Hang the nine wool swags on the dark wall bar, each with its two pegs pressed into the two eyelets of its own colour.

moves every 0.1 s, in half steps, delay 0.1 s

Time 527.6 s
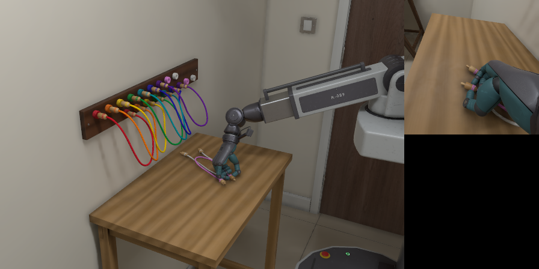C526 R529703577534591476417517447001t517532604i519559603m506536586r492531578l482532570e557646605

Rt502514493i503488493m501498496l501499496
Rt502515493i503487492m500498496r500499496
Ri503487492m500498496r500499496l502499496
Rt502514492i503487492m500498496r500499496l502500496
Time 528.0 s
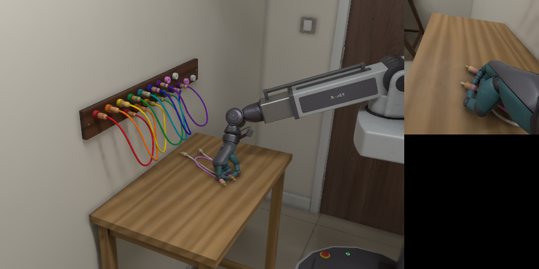C526 R529703578534591477417517447000t517534604i519559603m507534582r492530575l483531566e557646605

R501498502t502517490i503484490m500499496r500499496l501500496
R499474503500502500500t504526481i506477481m500499496r500499496l501500496
R499442503500506500500t504527480i506476479m500499496r500499496l500500497
R496412502501516497500t503523484i505479484m500499496r500499496l500500496
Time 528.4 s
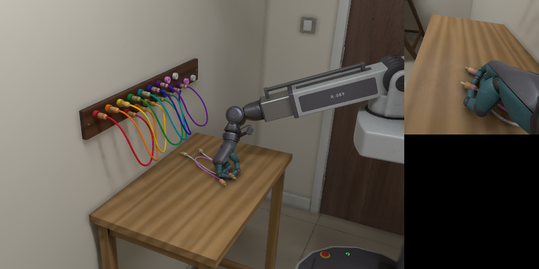C526 R529700578534591476417517448000t518535604i519558603m507533577r492529570l484531561e557645605

R495396502501526497500t502519488i504483488m500499496r500499496l500500496
R493386503501536497500m500499496r500500496
R490384502501542497500t503521485i505480485m500500496r500500496
R487384501501544497500t504524482i506478482
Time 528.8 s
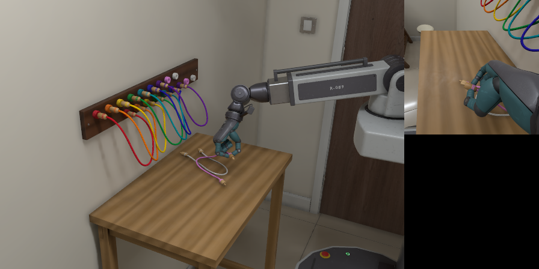C526 R528678577530591471408519466000t517535605i519559603m507532572r492528566l483531557e561627603

R485386500501546497500t504526479i506476479m500501498
R481388502501548497500t505529476i507475476r500501498
R479390503501550497500
R479392503501550497500
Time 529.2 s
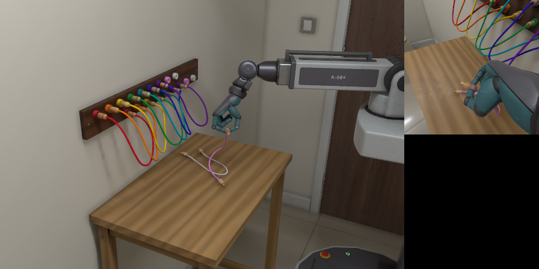C526 R524654577520591463402521499000t518536604i519559603m507533570r492528564l483531556e566607599

R478394501498552496500t504528477
R477396502498552496500
R474398501500552496500
R474400501500552496500
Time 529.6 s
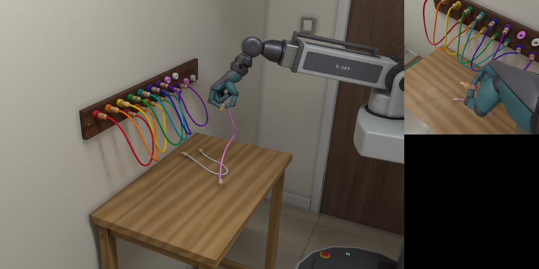C526 R519632577508590458409524534000t517536605i519559603m507533570r492529564l483531556e567589593

R472400501498554496500
R473400503499554498500
R474400505499552498500
R474400505498552496500
